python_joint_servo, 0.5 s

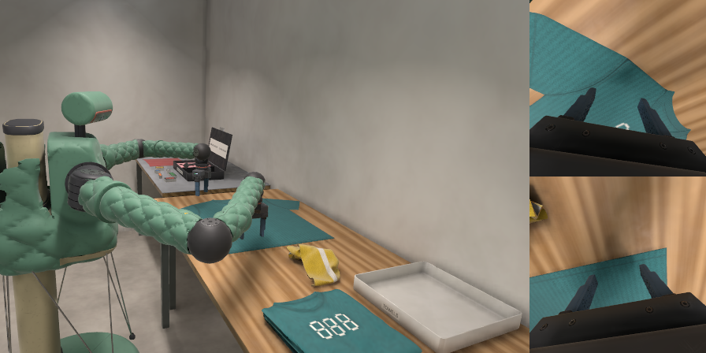R joints 82 64 -80 122 89 -94 -33, 647 -315 64, 0 0 -100, -100 0 0, 75. L joints 85 61 -80 126 91 -95 19, 616 265 85, 0 0 -100, 72 70 0, 75. Torso joints 497. Base. Camera 41 -1653 644, 43 88 -23, 90 -43 5
right.servo_j([1.438, 1.118, -1.392, 2.122, 1.546, -1.649, -0.576])
right.gripper.move(0.075)
left.servo_j([1.483, 1.069, -1.400, 2.201, 1.587, -1.665, 0.330])
left.gripper.move(0.075)
torso.move(0.497)
base.move(0.000, 0.000, 0.000)

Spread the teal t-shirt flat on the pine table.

right.servo_j([1.421, 1.112, -1.400, 2.120, 1.530, -1.636, -0.572])
right.gripper.move(0.064)
left.servo_j([1.464, 1.093, -1.427, 2.170, 1.550, -1.634, -0.071])
left.gripper.move(0.064)
torso.move(0.499)
